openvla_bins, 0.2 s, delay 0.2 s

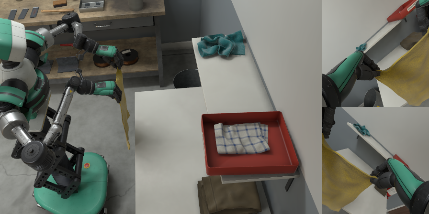R -201 -46 1454, 41 55 73, 88 -44 -16, 0, tips 18 39 125, 25 51 126, 3 46 125, -12 47 122, -27 49 110. L -215 -205 1591, 43 64 64, -90 21 39, 0, tips 15 -39 126, 21 -52 126, 4 -52 126, -12 -47 122, -27 -49 109. Base. Camera 2241, -6 -67 -74

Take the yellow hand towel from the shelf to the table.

129 140 142 128 125 131 0 128 128 128 128 128 128 128 128 128 128 128 128 128 128 128 130 140 141 130 125 131 0 128 128 128 128 128 128 128 128 128 128 128 128 128 128 128 128 128 128
